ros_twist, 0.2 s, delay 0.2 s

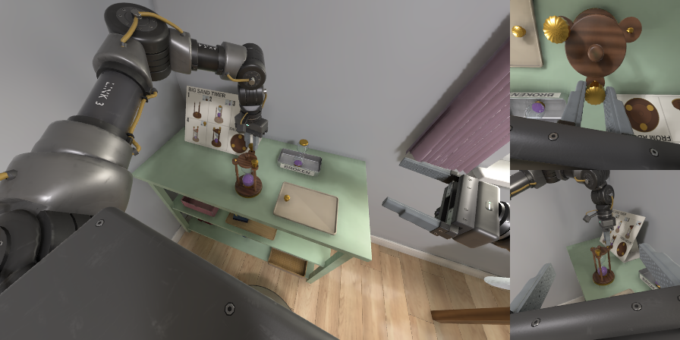R 427 -134 1184, 25 97 -7, 97 -24 8, 110. L 574 270 1014, 0 0 -100, 13 99 0, 24. Camera 121 34 1451, 59 29 -75, 44 -90 0

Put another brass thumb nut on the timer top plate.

right_twist: {linear: {x: 0.000, y: 0.000, z: 0.000}, angular: {x: 0.00, y: 0.00, z: 0.00}}
right_gripper: {position: 0.110}
left_twist: {linear: {x: 0.001, y: -0.001, z: -0.003}, angular: {x: 0.00, y: 0.00, z: -1.66}}
left_gripper: {position: 0.022}
